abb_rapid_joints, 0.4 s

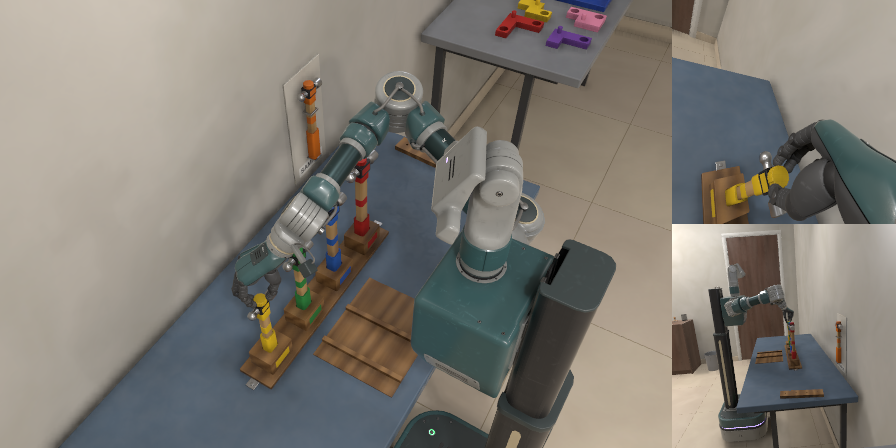R joints 106 24 -104 116 -112 50 -125, 453 123 243, 3 3 -100, 64 77 4, 19, tips 15 28 124, 24 62 125, 6 63 125, -10 43 56, -22 41 51. Torso joints 620. Base. Camera -132 639 1304, 40 -54 -74, -83 -55 -4
MoveAbsJ [105.8,23.6,-103.9,116.3,-112.3,49.8,-125.3], vmax, fine, tool0;
g_MoveTo 19.4;
Set_thumb [14.8,28.5,123.7];
Set_index [23.6,62.3,125.3];
Set_middle [5.9,63.4,125.2];
Set_ring [-9.9,43.0,56.2];
Set_little [-21.8,41.4,50.8];
Set_torso [620.1];
Set_base [0.0,0.0,0.0];

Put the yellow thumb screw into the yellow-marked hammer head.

MoveAbsJ [106.5,11.0,-102.1,116.1,-118.7,81.6,-76.9], vmax, fine, tool0;
g_MoveTo 4.4;
Set_thumb [15.8,40.5,121.0];
Set_index [22.6,56.5,123.4];
Set_middle [5.6,58.0,123.4];
Set_ring [-10.2,42.4,55.8];
Set_little [-21.2,41.0,51.6];
Set_base [-0.1,-0.1,0.0];
